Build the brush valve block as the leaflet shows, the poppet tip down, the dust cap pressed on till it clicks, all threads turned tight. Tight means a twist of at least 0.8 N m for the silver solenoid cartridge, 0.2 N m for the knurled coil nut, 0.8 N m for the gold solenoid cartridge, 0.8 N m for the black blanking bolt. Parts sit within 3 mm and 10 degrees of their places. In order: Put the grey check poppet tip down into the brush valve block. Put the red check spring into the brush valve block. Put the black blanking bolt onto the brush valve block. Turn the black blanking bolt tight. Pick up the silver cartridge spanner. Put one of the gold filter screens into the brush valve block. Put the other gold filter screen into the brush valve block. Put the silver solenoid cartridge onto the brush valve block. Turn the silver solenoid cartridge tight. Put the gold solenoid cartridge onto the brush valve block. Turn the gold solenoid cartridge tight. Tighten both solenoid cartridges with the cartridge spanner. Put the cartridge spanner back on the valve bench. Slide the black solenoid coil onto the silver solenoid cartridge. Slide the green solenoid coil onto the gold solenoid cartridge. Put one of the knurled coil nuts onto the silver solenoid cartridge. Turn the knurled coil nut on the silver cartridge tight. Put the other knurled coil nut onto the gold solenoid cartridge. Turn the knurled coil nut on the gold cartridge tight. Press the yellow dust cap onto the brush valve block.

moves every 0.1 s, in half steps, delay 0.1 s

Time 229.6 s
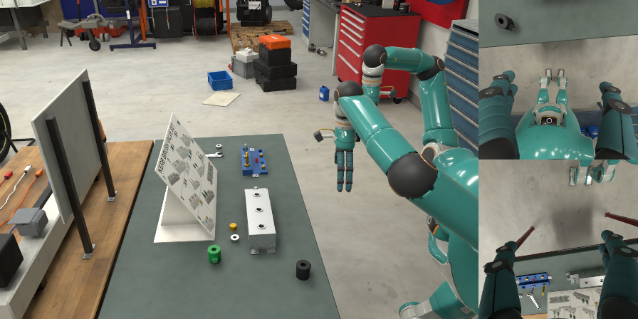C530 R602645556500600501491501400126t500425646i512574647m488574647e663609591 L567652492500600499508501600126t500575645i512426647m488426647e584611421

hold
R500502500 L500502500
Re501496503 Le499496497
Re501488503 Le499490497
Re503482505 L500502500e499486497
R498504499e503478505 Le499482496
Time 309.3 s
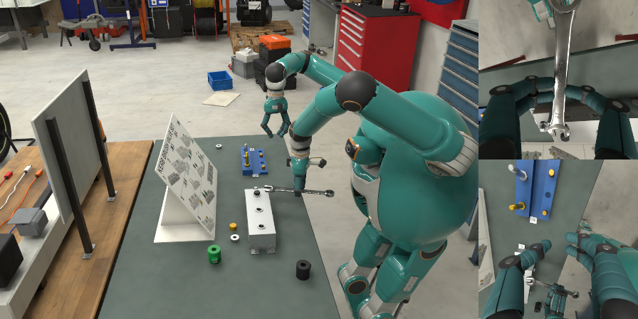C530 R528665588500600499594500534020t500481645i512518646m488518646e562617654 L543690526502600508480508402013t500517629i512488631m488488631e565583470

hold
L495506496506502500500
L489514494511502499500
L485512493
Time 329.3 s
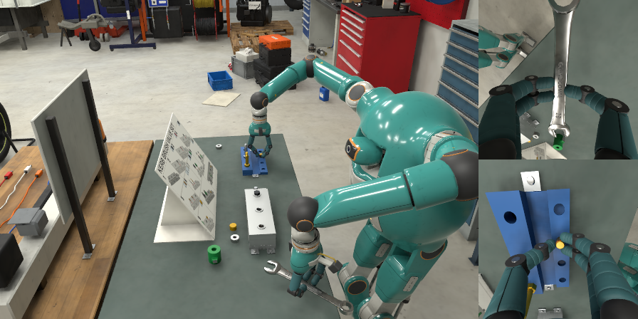C530 R514702617500600500600500504006t500488646i512511647m488511647e571624661 L534684417509599511435514426012t500517630i512487631m488488631e599601405

Rt500504498i500497498m500496498
Rt500506497i500496498
Rm500496498
hold
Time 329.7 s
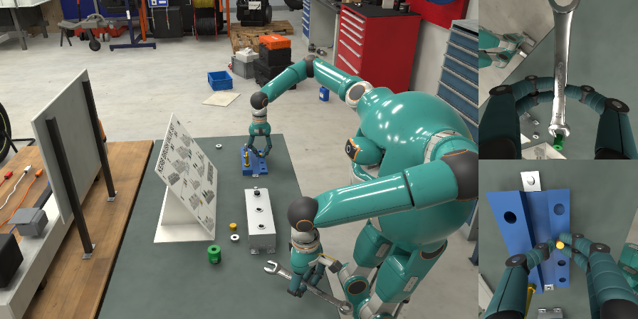C530 R514702617500600500600500504004t500489645i512510646m488510647e571624661 L534684417509599511435514426012t500517630i512487631m488488631e599601405

hold
R502478501
R500458500
R502450494
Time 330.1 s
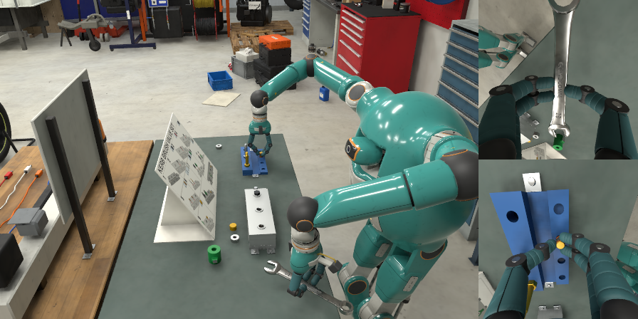C530 R514698617500600500600500504004t500489645i512510646m488510647e572623661 L534684417509599511435514426012t500517630i512487631m488488631e599601405

R506456481500498500500
R510466455500492500500
R515480427500488500500
R519488401500484500500e449524475
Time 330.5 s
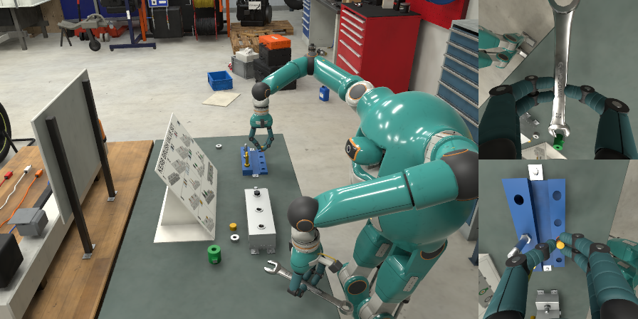C530 R516690610500600500600500508004t500489645i512510646m488510647e571621661 L534684417509599511435514426012t500517630i512487631m488488631e599601405

R520490385499480497500
R518490376499478497500
R515490373500478500500
R507490372500478500500
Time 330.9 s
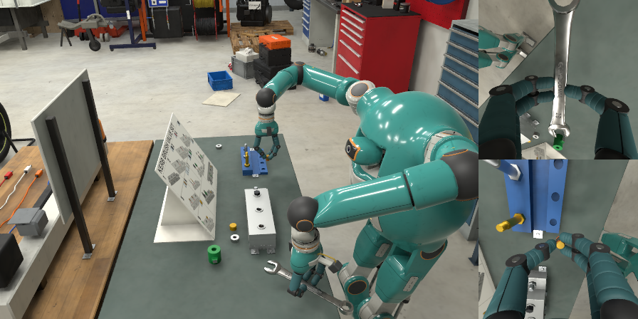C530 R520688584501600500597500523004t500489645i512510646m488510646e557628652 L534684417509599511435514426012t500517630i512487631m488488631e599601405

R503490371500478500500
R496490373500478500500e423518394
R492488374498478499500
R485490374498478499500
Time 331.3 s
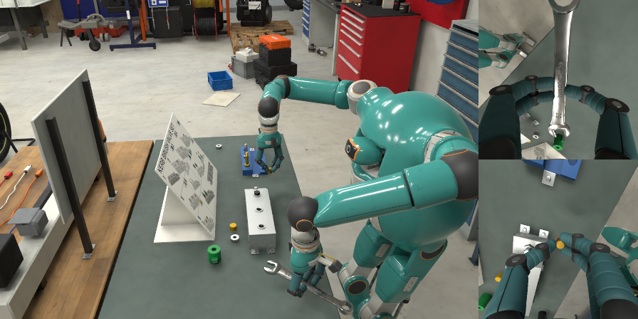C530 R520685556500600500592499539004t500489645i512510646m488510646e538635632 L534684417509599511435514426012t500517630i512487631m488488631e599601405

R481492374498478499500
R472494376499478502500
R465496380499480502500
R463498385497480501500
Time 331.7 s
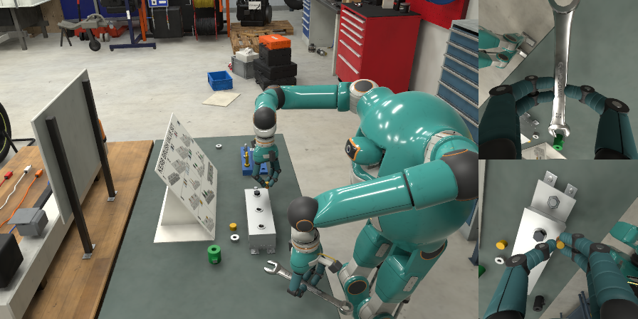C530 R515684529501600501584499554004t500489645i512510646m488510646e528636605 L534684417509599511435514426012t500517630i512487631m488488631e599601405

R465498399497482501500
R472498424497486501500
R480498450497492501500
R489500475499496502500
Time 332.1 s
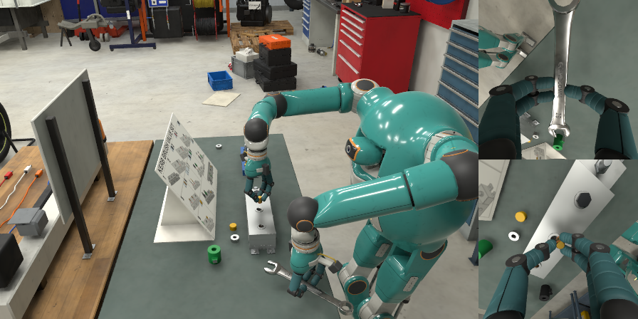C530 R508683508501600500577499564004t500489645i512510646m488510646e527634580 L534684417509599511435514426012t500517630i512487631m488488631e599601405

R496500492
hold
hold
R502510501499500502500
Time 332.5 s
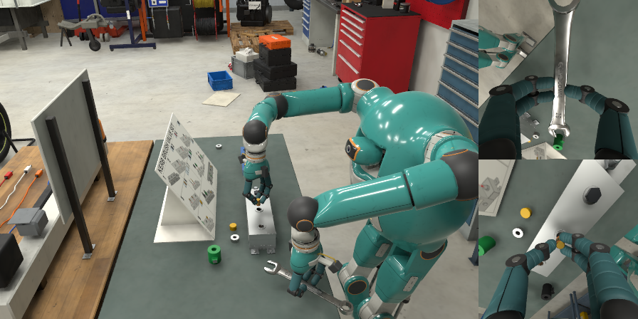C530 R507683507501600500577499564004t500489645i512510646m488510647e527634578 L534684417509599511435514426012t500517630i512487631m488488631e599601405

R504520501501500503500
R504522501
R500516500
R500514500
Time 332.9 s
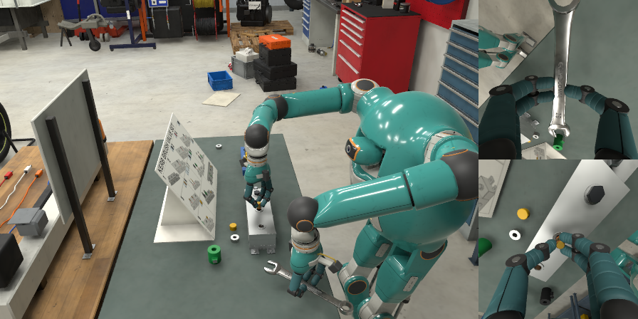C530 R508687507499600501577500564004t500489645i512510646m488510646e527636579 L534684417509599511435514426012t500517630i512487631m488488631e599601405

R500514500
hold
hold
R499500502
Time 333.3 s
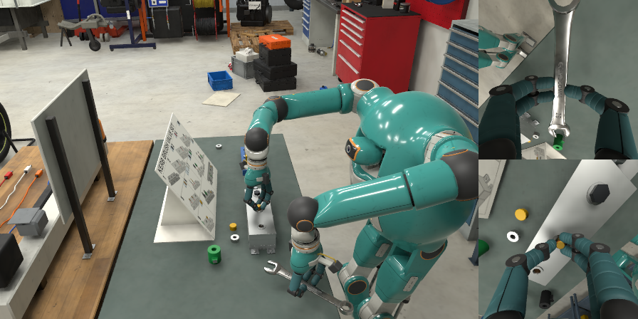C530 R508689507499600501577500564004t500489645i512510646m488510646e527637579 L534684417509599511435514426012t500517630i512487631m488488631e599601405

hold
hold
R500500500
Rt500503499i500498499m500498499
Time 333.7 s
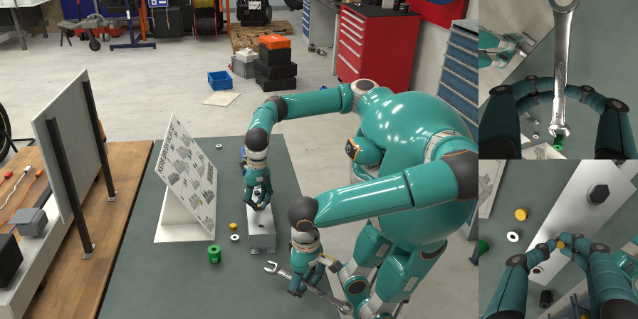C530 R508689507499600501577500564004t500489645i512510646m488510646e527637579 L534684417509599511435514426012t500517630i512487631m488488631e599601405

Rt500499500i500499500m500499500
Rt500498500i500502500m500501500
Rt500497500i500503500m500503500
Rt500497500i500504500m500504500
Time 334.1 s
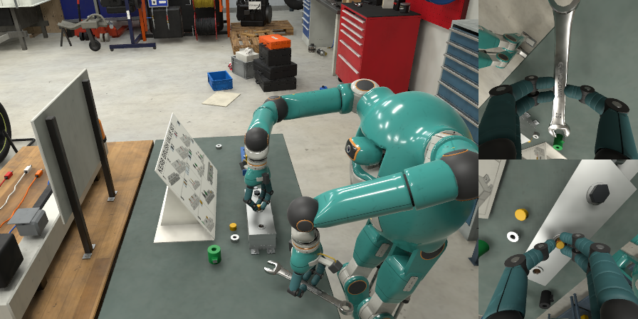C530 R508689507499600501577500564007t500487645i512511647m488511647e527637579 L534684417509599511435514426012t500517630i512487631m488488631e599601405

Rt500495500i500506500m500507500
Rm500505500
Rt500497500
hold
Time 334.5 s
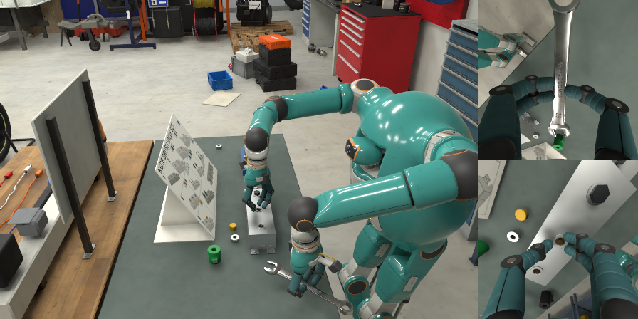C530 R508689507499600501577500564017t500483645i512517647m488517647e527637579 L534684417509599511435514426012t500517630i512487631m488488631e599601405

Rt500499500
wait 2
R498480512t500495500i500505500m500504500
R497462529500502500500
R495466561500506500500
R493484596500508500500m500502500
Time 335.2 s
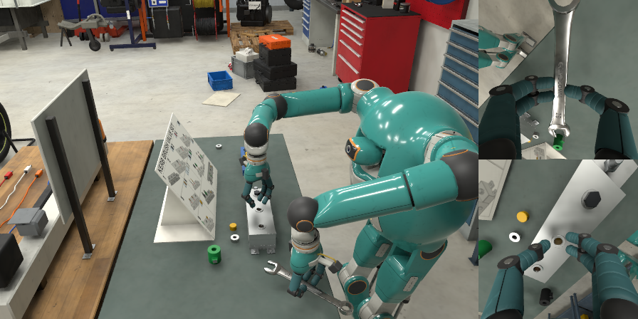C530 R507685510499600501577500564025t500478646i512520647m488520647e526635582 L534684417509599511435514426012t500517630i512487631m488488631e599601405

R490494618501508498500
R489494627501508498500
R489494627498508499500
R489494629500510500500
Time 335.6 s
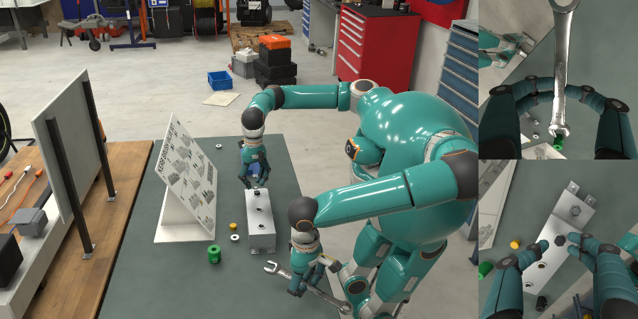C530 R505683534499600501581500559028t500477646i512522647m488522647e527634604 L534684417509599511435514426012t500517630i512487631m488488631e599601405

R489494629500510500500
R489496627501510498500
R489496629501510498500
R489494629500508500500
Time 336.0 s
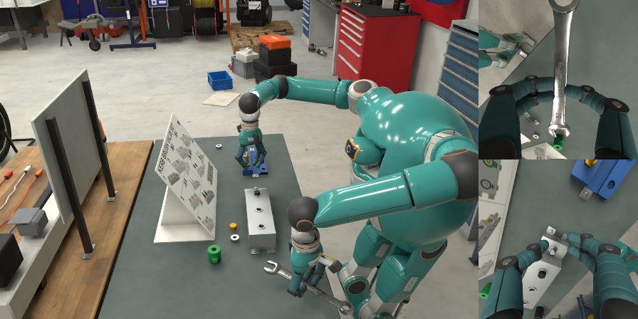C530 R503681565500600500585500552028t500477646i512522647m488522647e540632634 L534684417509599511435514426012t500517630i512487631m488488631e599601405

R489494629500508500500
R489494627500510500500
R490494618500510500500
R490494606500508500500
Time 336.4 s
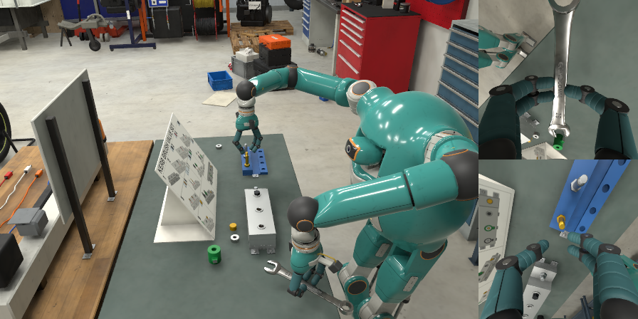C530 R501680590500600499588501547028t500477646i512522647m488522647e550628646 L534684417509599511435514426012t500517630i512487631m488488631e599601405

R493496582
R495498557500504500500
R497498530
hold
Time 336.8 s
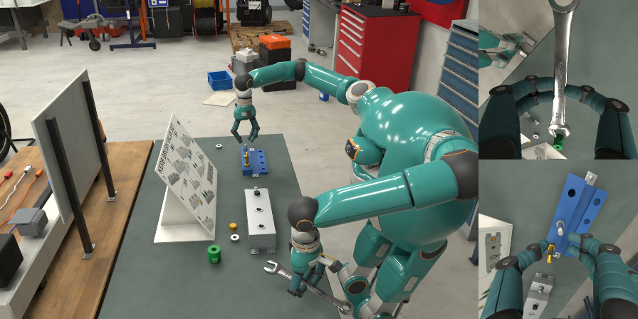C530 R499679608500600499590501543028t500477646i512522647m488522647e559624654 L534684417509599511435514426012t500517630i512487631m488488631e599601405

hold
hold
hold
R500516500502486501500
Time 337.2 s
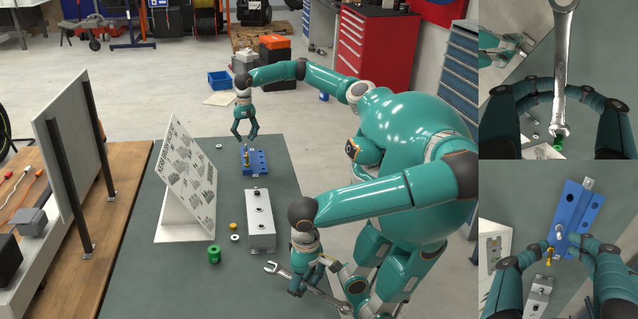C530 R499679610500600499591501542028t500477646i512522647m488522647e560624654 L534684417509599511435514426012t500517630i512487631m488488631e599601405

R498532499502476501500
R498544499502482501500
R500550500
R500552500
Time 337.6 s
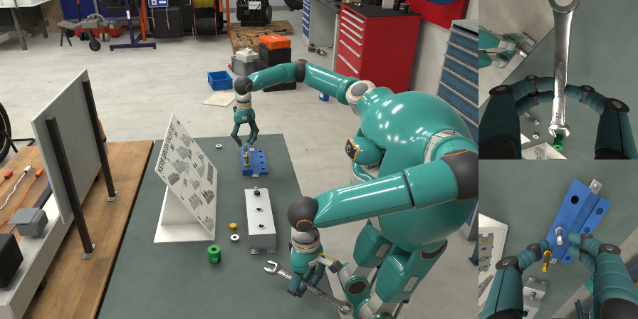C530 R499686610500600500585500553028t500477646i512522647m488522647e559627654 L534684417509599511435514426012t500517630i512487631m488488631e599601405

R500550500
R500546500
R500538500500500500500
R500522500
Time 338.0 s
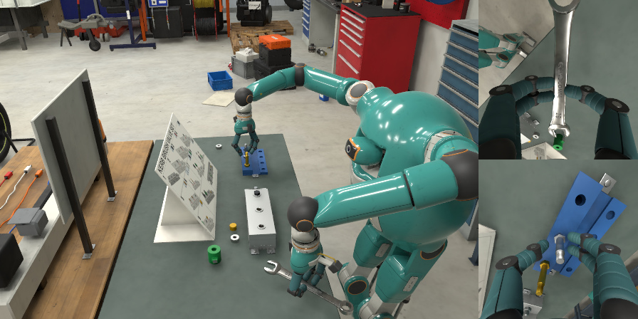C530 R499697610500600500585500553028t500477646i512522647m488522647e559631654 L534684417509599511435514426012t500517630i512487631m488488631e599601405

hold
hold
hold
Rt500505500i500495500m500495500
hold
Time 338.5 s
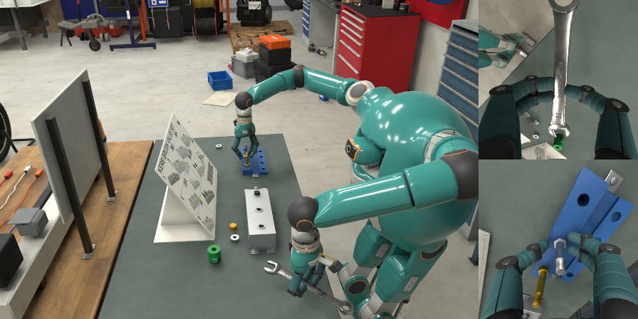C530 R499699610500600500585500553027t500478646i512521647m488521647e559632654 L534684417509599511435514426012t500517630i512487631m488488631e599601405

Rt500505500i500495500m500495500
Rt500505500i500495500m500495500
Rt500505500i500495500m500495500
Rt500505500i500495500m500495500
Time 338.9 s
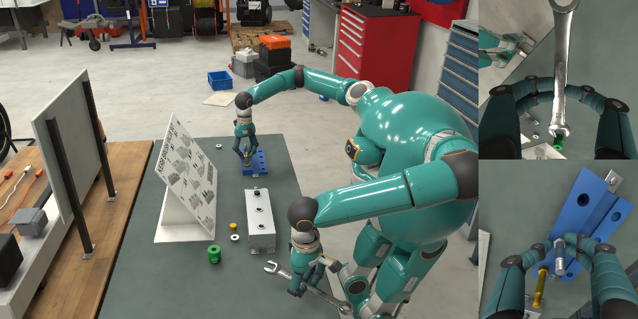C530 R499699610500600500585500553016t500484646i512516647m488516647e559632654 L534684417509599511435514426012t500517630i512487631m488488631e599601405

Rt500501500i500495500m500499500
Rt500503499i500498499m500497499
Rt500507497i500496498m500494498
Rt500512495i500493497m500491497
hold
Ri500492497m500491497
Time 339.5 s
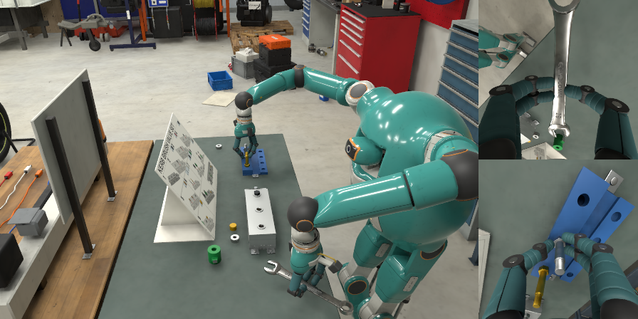C530 R499699610500600500585500553011t500486645i512513646m488514647e559632654 L534684417509599511435514426012t500517630i512487631m488488631e599601405

hold
hold
R500480500
R500458500
R500446500
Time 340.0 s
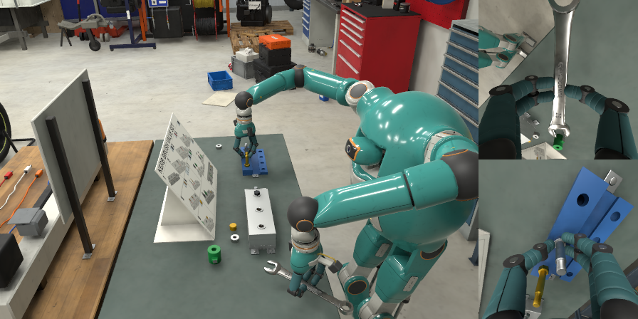C530 R499697610500600500585500553010t500487645i512513646m488514647e559631654 L534684417509599511435514426012t500517630i512487631m488488631e599601405

R503446499
R507450492500496500500e501476498
R512456481500488500500
R527472456501468498500
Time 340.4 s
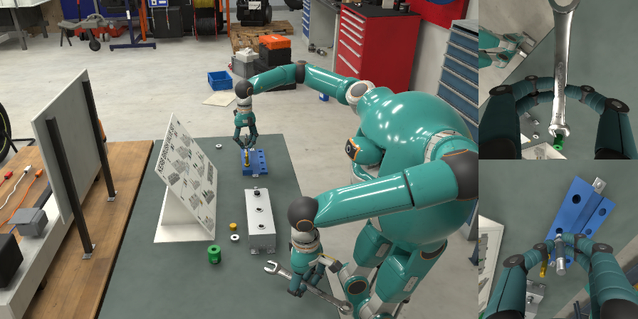C530 R500685608499600500584500555010t500486645i512513646m488514647e559625654 L534684417509599511435514426012t500517630i512487631m488488631e599601405

R543488430501450498500
R555496406500436500500
R564498392500426500500
R562500385500422500500
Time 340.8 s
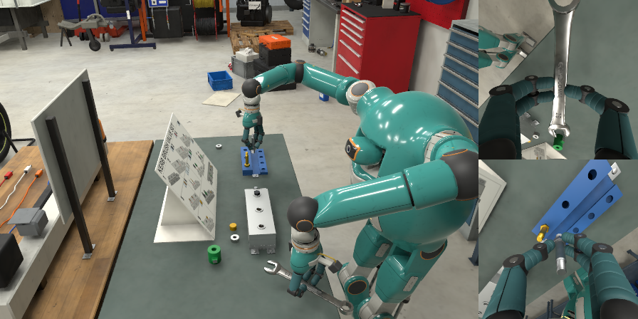C530 R508682594499600501561500579010t500486645i512513646m488514647e556626652 L534684417509599511435514426012t500517630i512487631m488488631e599601405

R553500380498420499500
R542500379499418497500e432522424
R535498375501416498500e429520406
R528498371500416500500e431520392
